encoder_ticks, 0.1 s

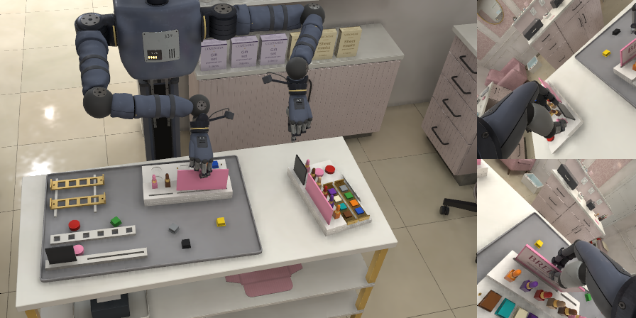R joints 84 3 -100 96 -138 90 -86, 519 76 126, 7 -11 -99, 100 1 7, 1, tips 15 38 125, 24 55 125, 6 54 126, -10 42 57, -22 41 52. L joints 89 92 -92 122 70 -54 31, 460 390 198, 1 0 -100, -100 10 -1, 21, tips 15 -22 124, 15 -72 125, 6 -43 74, -10 -40 66, -21 -39 60. Torso joints 757. Base. Camera 1764 -155 1468, -68 19 -71, 22 97 5
2998,2086,914,3135,476,3071,1074,1,15,38,125,24,55,125,6,54,126,-10,42,57,-22,41,52,3061,3092,1000,3440,2846,1431,2403,21,15,-22,124,15,-72,125,6,-43,74,-10,-40,66,-21,-39,60,757,0,0,2048

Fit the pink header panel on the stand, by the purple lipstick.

2996,2085,911,3134,473,3071,1078,0,16,46,122,23,52,124,5,49,123,-10,42,57,-21,40,53,3061,3092,1001,3440,2845,1431,2403,21,15,-22,124,15,-71,125,6,-44,74,-10,-40,65,-21,-39,60,757,0,0,2048
